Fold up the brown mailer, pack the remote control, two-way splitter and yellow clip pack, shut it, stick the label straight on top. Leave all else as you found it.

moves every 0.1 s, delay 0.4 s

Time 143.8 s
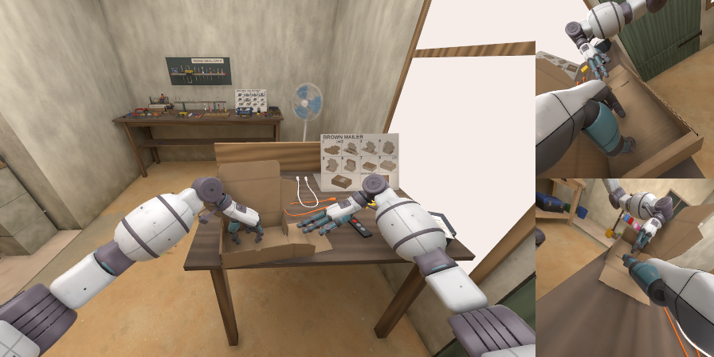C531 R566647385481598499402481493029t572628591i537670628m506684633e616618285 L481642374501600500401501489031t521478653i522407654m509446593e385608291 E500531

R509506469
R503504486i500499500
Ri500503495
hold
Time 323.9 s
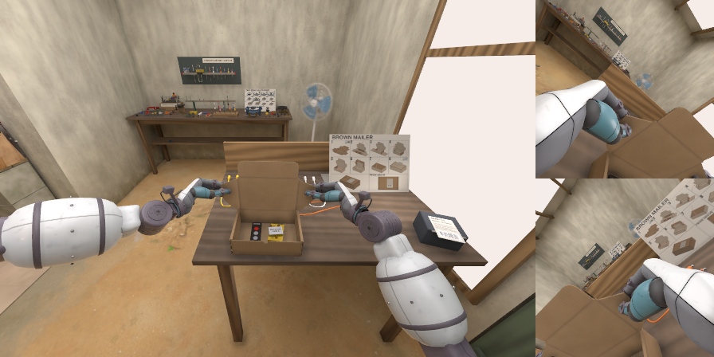C532 R540604396414523545546497589000t521551652i529568654m506569655e598649250 L460603399589523539539502408000t522452653i532435655m506433654e350551279 E500531

R497500494500514500500e465510490 L503500494500486500500
R496500495500513501500e469508492 L503501494500487500500
R496500495500512501500e474506494 L504501495501489500500
R498500496500508500500t504522491m501488494e483504496 L503500497501492500500
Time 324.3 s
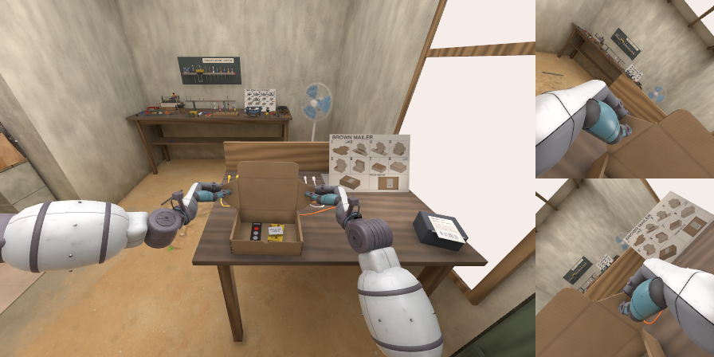C532 R540604394425522562564497577000t521551652i529568654m506570655e579657244 L460603397579523556557502418000t522452653i532435655m506432655e352549282 E500531

R498500498500505500500e489502498 L502500498500495500500
R499500499500504501500e491501499 L502499499500496500500t503477491i497519492m500509495
R499500499500504501500e491501498 L505500498500497499500e502515501
R499500499500504500500e491501498 L508501497500497499500e499535493
